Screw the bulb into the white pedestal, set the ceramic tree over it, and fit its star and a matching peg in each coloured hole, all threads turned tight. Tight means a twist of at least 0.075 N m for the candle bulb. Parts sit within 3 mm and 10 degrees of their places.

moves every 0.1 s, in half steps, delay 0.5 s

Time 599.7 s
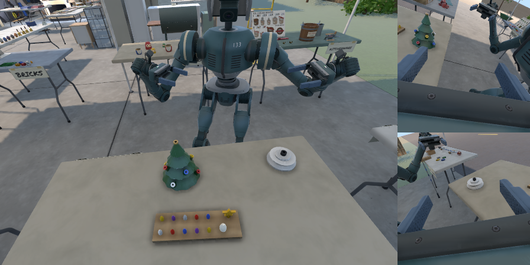C541 R477587442591513461461497408110e436641506 L594586429401514496494489599110e650630487

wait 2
L497502497503500500500
L491504492506500499500e499498492
L484504487508500496500e497498485
L479506485511502496500e498496477
L472508480515502494500e497494475
L466512475519500492500e497494469
L462512474520500491500e495492465
L457516473522500489500e495490462
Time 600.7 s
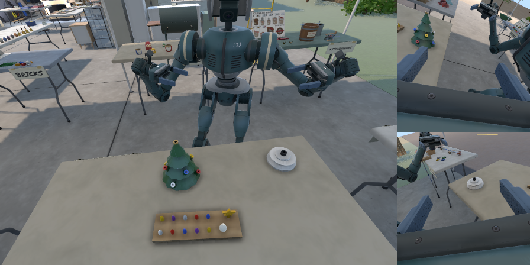C541 R477587442591513461461497408110e436641506 L592587427401515496494485599110e650630485

L452518471524498486500e494484459
L450522470527496483500e494482459
L448524468528494482500e496478458
L448526468528492479500e496474458
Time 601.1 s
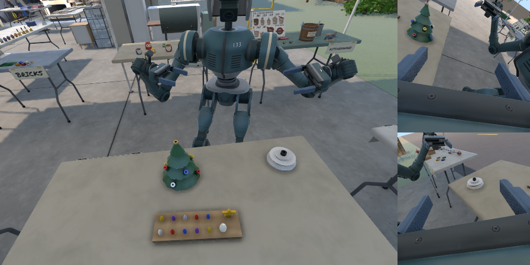C541 R477587442591513461461497408110e436641506 L584590422402522500494471596110e649628479

L451530468526488477500e496472458
L454532468526486475500e497468459
L460536467527482473500
L465538467526478472500
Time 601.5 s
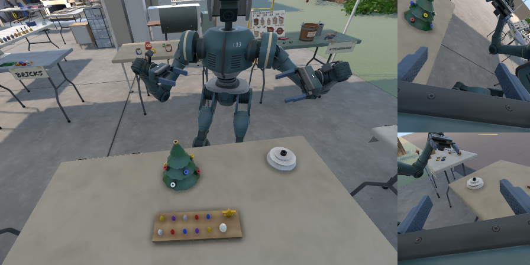C541 R477587442591513461461497408110e436641506 L574595415406534503486454588110e648624470

L471542466521476471500e500460469
L481542464518474471500e503452471
L491542464517472473500e503454477
L499542463516468474500e502460481
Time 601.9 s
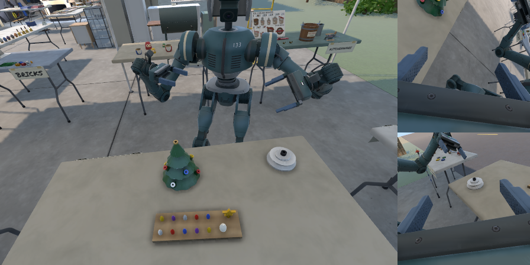C541 R477587442591513461461497408110e436641506 L565601409413549501470444577110e647618461

L508540462513468475500e505456484
L516538461510466475500e506458487
L522534464508466478500e505462491
L526532465506468479500e507466495
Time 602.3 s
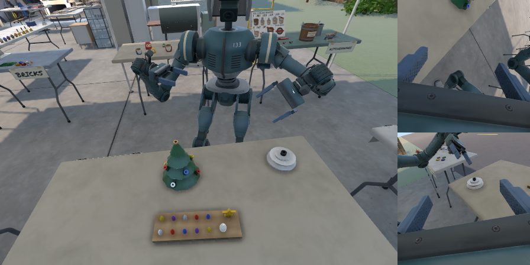C541 R477587442591513461461497408110e436641506 L561611401427568493442443557110e647609455

L531530468504470483500e507468498
L532526470503470484500e507472501
L533522473501472486500e504472498
L533520475502474488500e507478504
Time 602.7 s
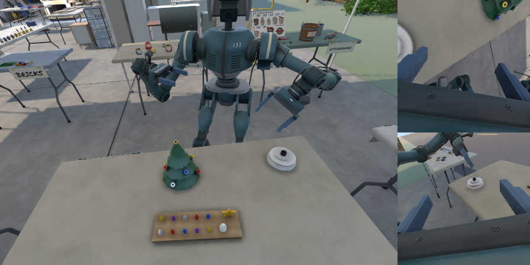C541 R477587442591513461461497408110e436641506 L565618394441579484422450538110e648600452

L530516478500478490500e504480501
L527512483499482492500e505486504
L521510486499486494500e503490503
L518508491500490497500e503492503
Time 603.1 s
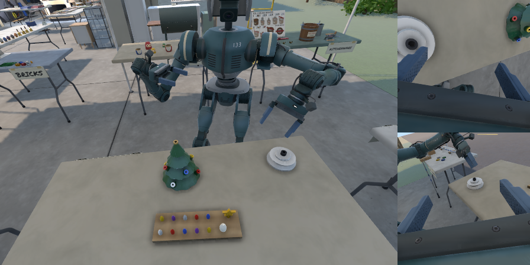C541 R477587442591513461461497408110e436641506 L573624386457586473410460516110e649594451

L511504493500494497500e503496503
L505500497e502498501
Le502500501
L500502500500498500500
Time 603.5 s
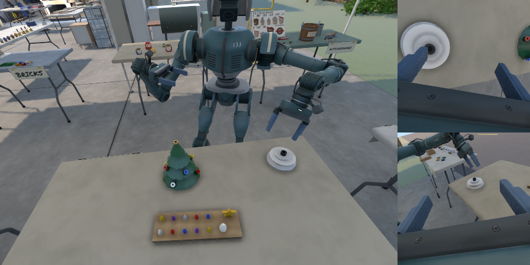C541 R477587442591513461461497408110e436641506 L578627383464588469407464506110e650591452

hold
L499500502500500500460
R500482500 L500500500500502500460
R500454500 L500500500500500500460
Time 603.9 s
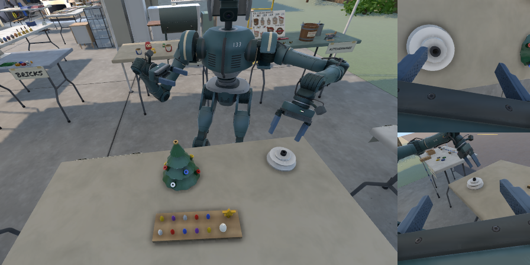C541 R477587442591513461461497408110e436641506 L580627383466588468406465503110e650590452

R500434500 L500500500500500500460
R500428500 L500500500500500500460
R500446500 L500500500500500500460
R500476500 L500500500500500500468
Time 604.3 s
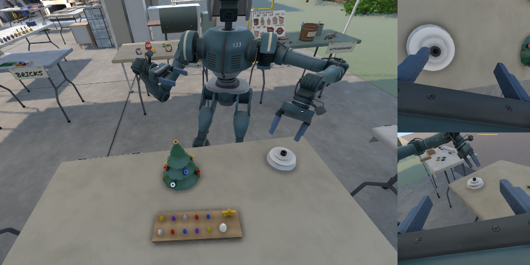C541 R477586442591513461461497408110e435640506 L579627383466588468406465503097e650590452

hold
hold
hold
B502499500
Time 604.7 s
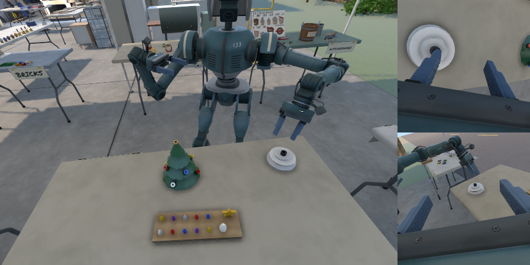C541 R477572442591514461461497408110e430632498 L579627383466588467406465503061e650590452

B505495501
L498500499 B511491503
B517486504
B523482505
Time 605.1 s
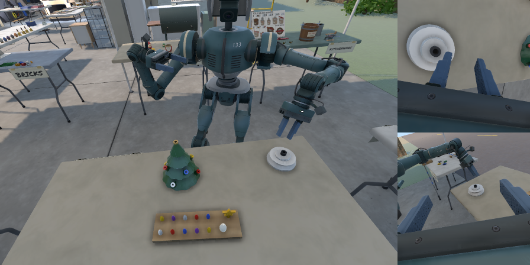C541 R477572442591513461461497408110e430632498 L579627383466588467406465503038e650590452

B527477506
B532474507
R498500499 B536470507
B539468508
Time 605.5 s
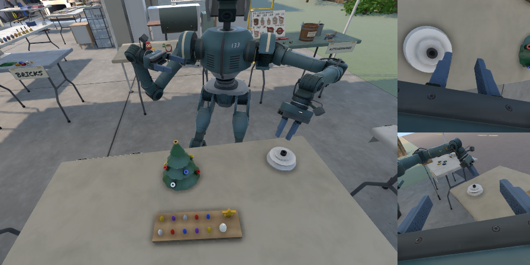C541 R472572437591513462462497408110e426632494 L575627379467588467406465502038e646590450

B542465509
B544464510
B546463510
B546462510
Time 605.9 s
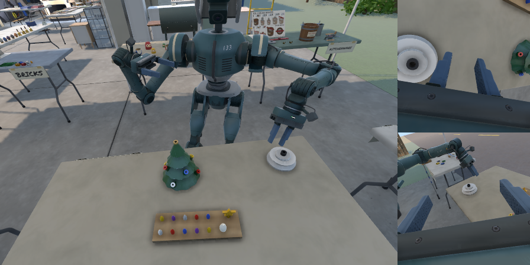C541 R459572426592514464464497407110e413632482 L563627369467588466406465500038e634590442

B546462510
B545463510
B544464510
B542465509
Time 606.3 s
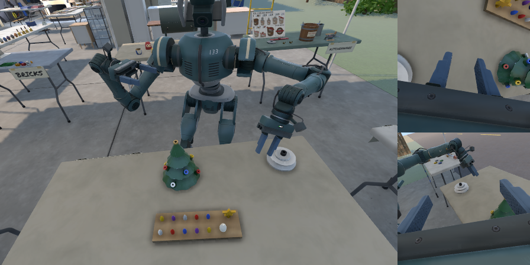C541 R442572409593513466466497406110e394632465 L548627356468588466406465497038e617590431

B539468508
B536471508
B532474507
B528477506
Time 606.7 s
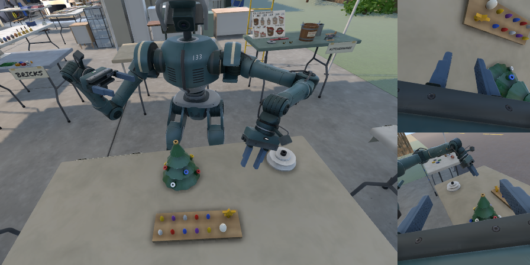C541 R425572392594513469469497405110e376632447 L532627342469588465406465494038e599590419

B522481505
B517486504
B511491502
B506495501
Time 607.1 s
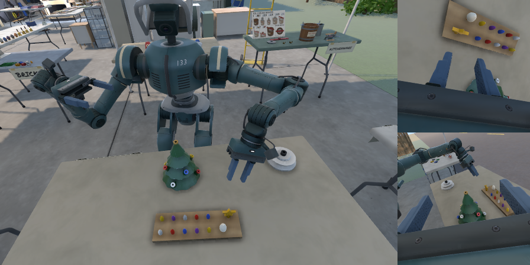C541 R412572379595513471471497404110e361632431 L521627331470588464406465492038e585590409

hold
hold
hold
hold
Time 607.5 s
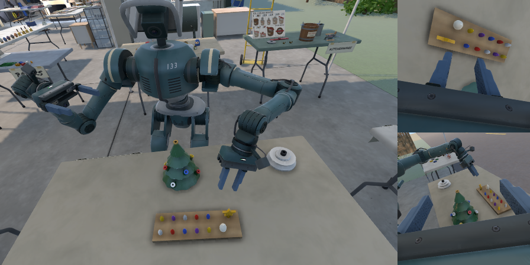C541 R406572373595513472472497404110e354632423 L515627326471588464407465492038e578590404

L498502499
L499508492505494497500
L495516483512488494500
L493524474518482491500
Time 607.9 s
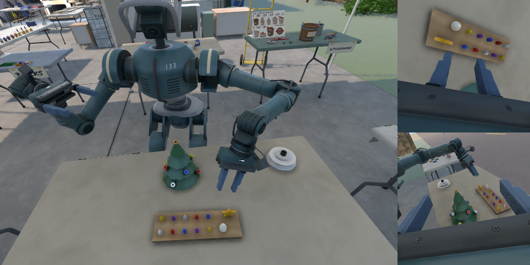C541 R406572373595513472472497404110e354632423 L515627326471588464407465492038e578590404

L492528468522478489500
L491530467524474489500
L491530467523474488500
L490530468523476488500
L490530468523476488500
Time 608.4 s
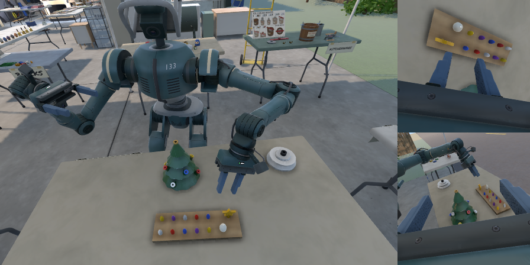C541 R406572373595513472472497404110e354632423 L515630324475591467406468484038e573592398

L488530467523476488500
L490530468522476489500
L492524475518480491500
L494518482513486493500
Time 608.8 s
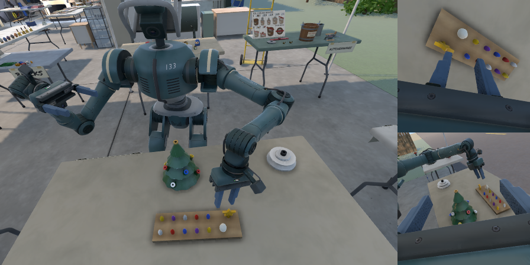C541 R406572373595513472472497404110e354632423 L513637316489598482410482461038e562593386

L496508489508492496500
hold
L500500500
hold
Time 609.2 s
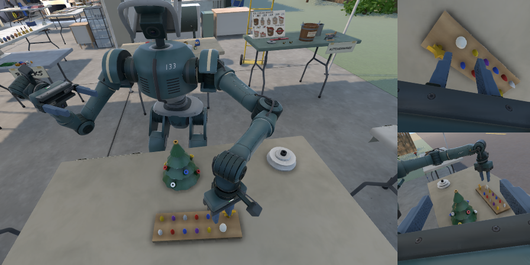C541 R406572373595513472472497404110e354632423 L511642310498600497417497444038e548594377

L502502501
L506512502
L512524504498500499500
L513536506
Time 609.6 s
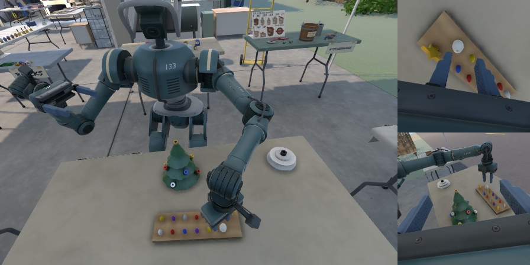C541 R406572373595513472472497404110e354632423 L510643308500600500419500441038e544594375

L512540504
L507540504
L503538503
L500536500
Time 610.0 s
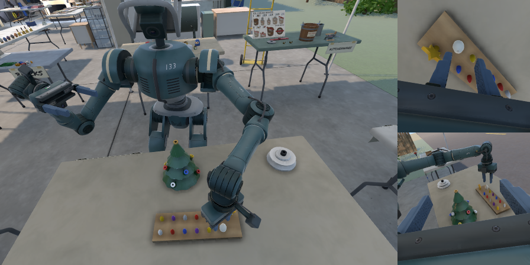C541 R406572373595513472472497404110e354632423 L512646309500600500419500441038e545595375

L498532499
L500522500
hold
hold
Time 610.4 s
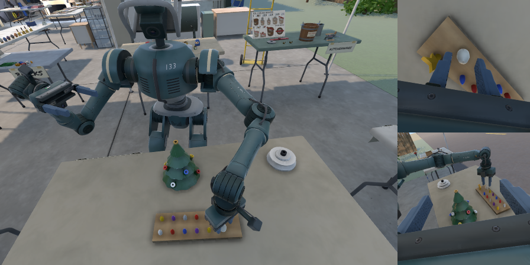C541 R406572373595513472472497404110e354632423 L514654310500600500419500441038e546598377

hold
L500500500500500500479
hold
hold
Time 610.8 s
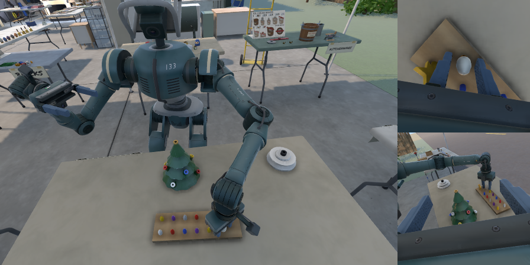C541 R406572373595513472472497404110e354632423 L514659309501600500419500441038e546600377

hold
hold
hold
L500490500500500500494
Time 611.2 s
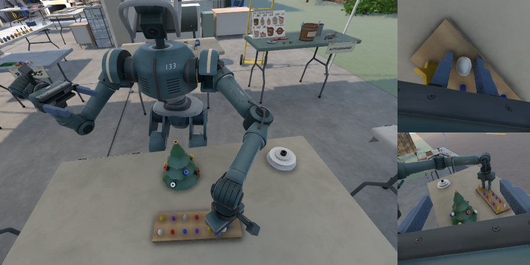C541 R406572373595513472472497404110e354632423 L514659309501600500419500441026e546600377

L500474500
L510456500500492500500
L529446506500478500500
L555452514500468500500
L581470527500462500500
L593486545502460501500
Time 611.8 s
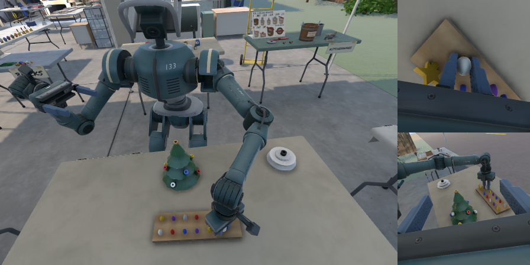C541 R406572373595513472472497404110e354632423 L513656309500600499419500441021e546599377

L590492560502462501500
L584490571501462498500
L580490579501460498500
L576490580500462500500
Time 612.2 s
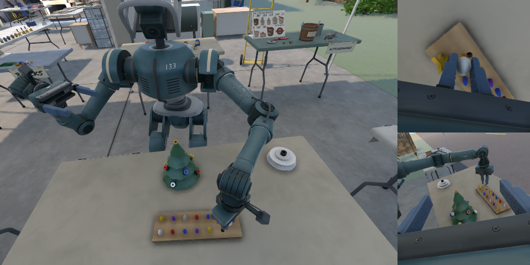C541 R406572373595513472472497404110e354632423 L521647312500600499430500429021e555595381

L574490583502462501500
L573490585503462500500
L571490587503462500500
L571490587500462500500
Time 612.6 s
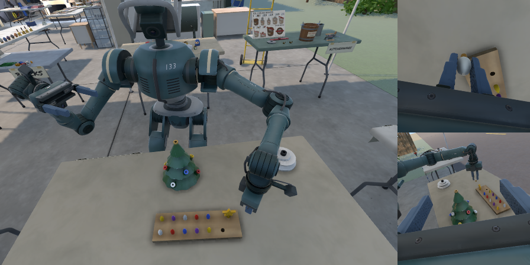C541 R406572373595513472472497404110e354632423 L540646325501600499454500411021e572594396

L573490588500462500500
L571490587502462501500
L571490587503462500500
L571490587501462498500e507460596
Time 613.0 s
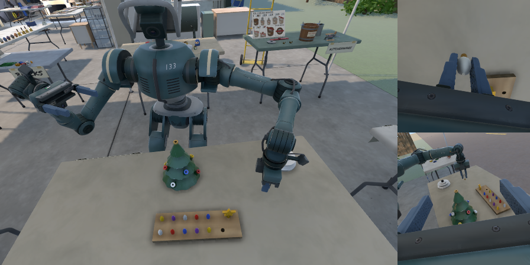C541 R406572373595513472472497404110e354632423 L557643346500600500484500401021e584588415

L571490587500462500500e500468595
L566492577500466500500e494470583
L553492564502472501500
L534496541503482500500
